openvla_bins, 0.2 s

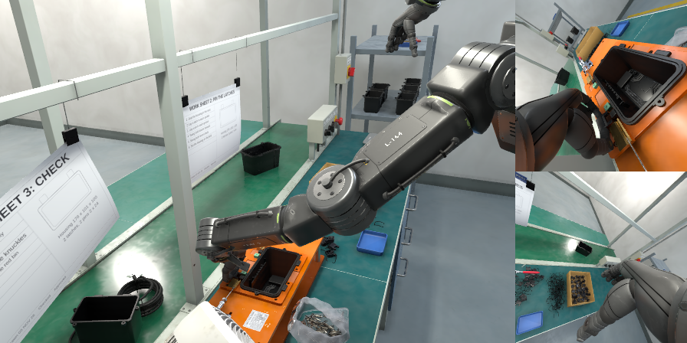R 375 -315 1042, 4 91 41, -36 -37 86, 81, tips 13 -10 103, 18 89 104, 3 90 105, -11 90 102, -24 88 86. L -62 256 985, -14 87 48, -43 38 -82, 10, tips 14 -23 91, 15 -54 92, 5 -38 54, -8 -35 49, -18 -35 44. Camera 1502, -3 -91 -41

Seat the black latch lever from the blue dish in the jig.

128 128 128 128 128 128 255 128 128 128 128 128 128 128 128 128 128 128 128 128 128 128 129 127 129 128 128 128 0 128 128 128 128 128 128 128 128 128 128 128 128 128 128 128
